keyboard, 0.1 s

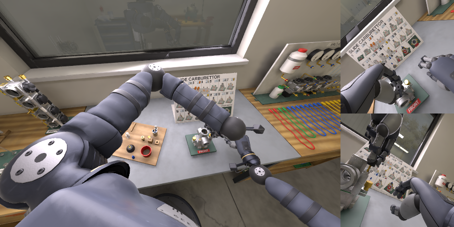R 317 560 331, -16 70 70, 5 -70 71, 23, tips 15 28 124, 24 66 125, 6 66 126, -10 40 66, -21 39 60. L 214 482 303, 3 100 1, -5 1 -100, 10, tips 15 -33 124, 24 -57 126, 6 -60 125, -10 -43 56, -22 -41 51. Base. Head 32 48. Camera 632, 0 74 67, 100 0 0

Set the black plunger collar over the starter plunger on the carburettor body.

L> f3 x10
